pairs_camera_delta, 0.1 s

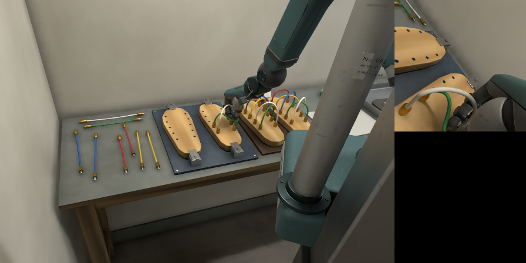R 116 -48 976, -3 78 63, -55 -54 64, 0, tips 16 41 124, 21 55 125, 4 51 125. Base. Camera 612, 6 -79 -61

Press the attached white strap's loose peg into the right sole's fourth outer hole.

position x=+10 y=-16 z=-2 rotation rx=-0.1 ry=+1.2 rz=+0.9 grip=+20 thumb thumb_x=-1 thumb_y=-13 thumb_z=+0 index index_x=+0 index_y=+10 index_z=+0 middle middle_x=+0 middle_y=+15 middle_z=+0 | base forward=+0 left=+0 turn_left=+0.0
